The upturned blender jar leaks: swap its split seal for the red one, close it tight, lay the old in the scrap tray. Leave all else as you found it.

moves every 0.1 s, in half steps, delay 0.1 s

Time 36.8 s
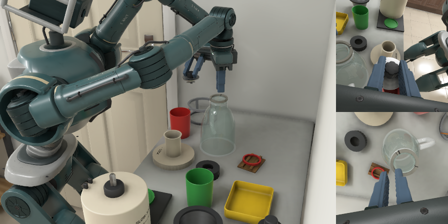C527 R533616511500600500495500600012e485575455 L511613537464556425410500543022e479541544

R500524502
R500534500
R500538500
R500532500
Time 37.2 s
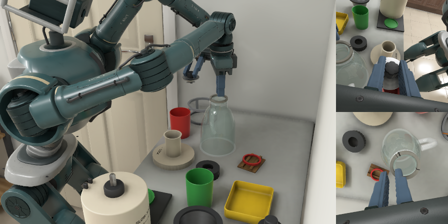C527 R533620512500600500495500600012e486577454 L511613537464556425410500543022e479541544

R500520500
R500510500
hold
R500500500
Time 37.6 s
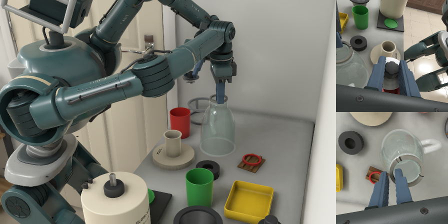C527 R533625512500600500495500600012e487579453 L511613537464556425410500543022e479541544

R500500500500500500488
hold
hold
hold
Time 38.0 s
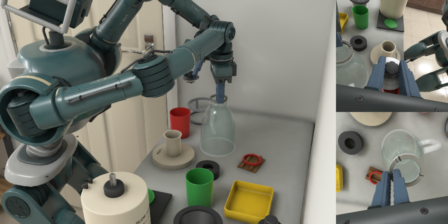C527 R533625512500600500495500600007e487579453 L511613537464556425410500543022e479541544

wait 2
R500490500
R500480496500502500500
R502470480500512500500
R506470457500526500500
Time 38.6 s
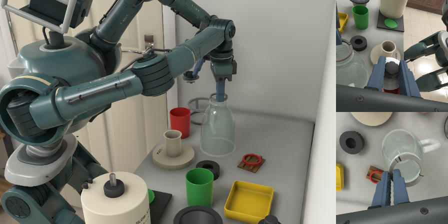C527 R533623511500600500496500600007e487578453 L511613537464556425410500543022e479541544

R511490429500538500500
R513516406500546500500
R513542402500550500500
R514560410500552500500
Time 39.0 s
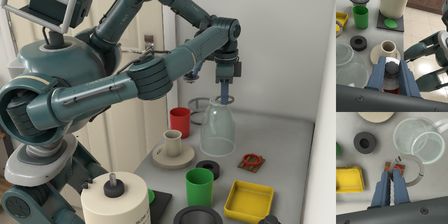C527 R535621497500600500523500597007e486577441 L511613537464556425410500543022e479541544

R511576425500552500500e492526438
R510586435500552500500
R507594449500550500500
R504602461500550500500
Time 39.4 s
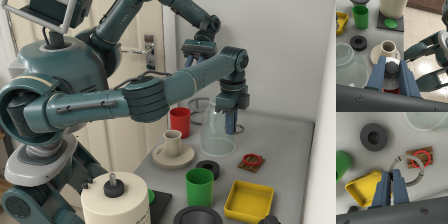C527 R538637479500600500559500581007e484583427 L511613537464556425410500543022e479541544

R502604476500550500500
R502602484500548500500
R501584492500534500500
R500560498500518500500
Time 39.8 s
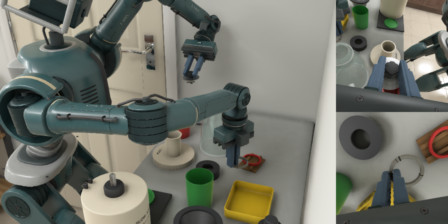C527 R539660473500600500585500552007e484594423 L511613537464556425410500543022e479541544

R500538500
R500524500500502498510
R500512500500500498507
hold
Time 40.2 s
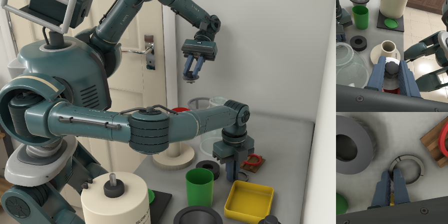C527 R539670472500600500589500545012e485599423 L511613537464556425410500543022e479541544

hold
hold
hold
R500488500
R500476502500502500500
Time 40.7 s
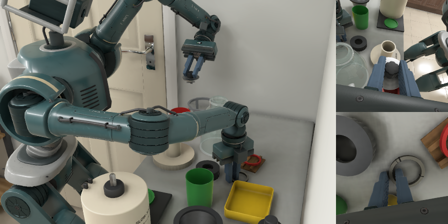C527 R539671472500600500589500545014e485599423 L511613537464556425410500543022e479541544

R505464510500510500500
R512462519500520502500
R519464534500530500500
R524472546500534500500
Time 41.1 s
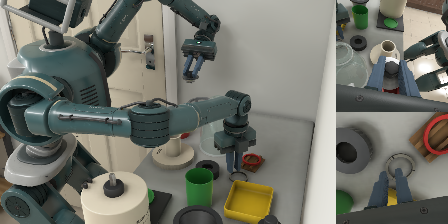C527 R541663475500600500594500535014e485596425 L511613537464556425410500543022e479541544

R529478552500534500500 L500500500
R529484554500532500500
R527490550500530500500
R524494542500528500500
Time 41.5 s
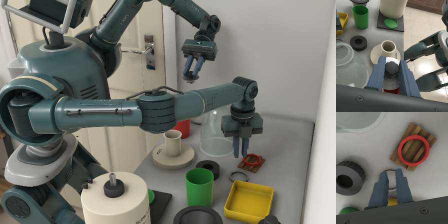C527 R547658487500600500599500510014e489595438 L511613537464556425410500543022e479541544

R517496531500520500500
R510496519500510498500
R505498508500504498500
hold
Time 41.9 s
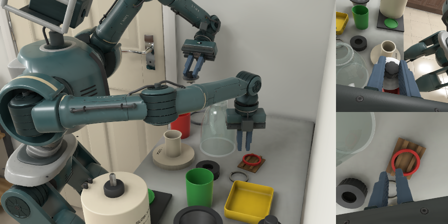C527 R550657493500600500600500497014e490596449 L511613537464556425410500543022e479541544

hold
R502512500
R502524500
R502534500
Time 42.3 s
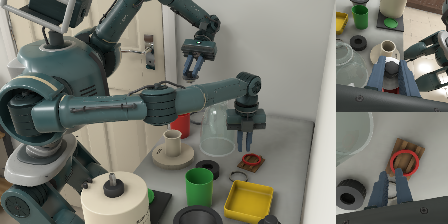C527 R551659493500600500600500497014e490596449 L511613537464556425410500543022e479541544

R502540500
R502534500
R502520500
R500510500
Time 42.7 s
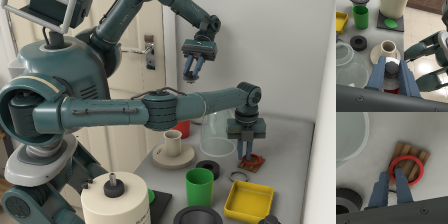C527 R551666493500600500600500497014e490601451 L511613537464556425410500543022e479541544

hold
hold
R500498500500500500486
hold
hold
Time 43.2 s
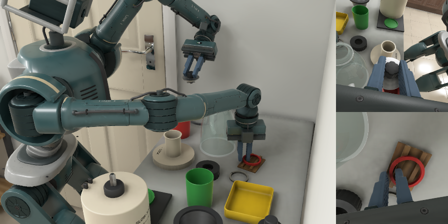C527 R551667493500600500600500497008e490601451 L511613537464556425410500543022e479541544

hold
hold
hold
R500492500
R500480500500498500500
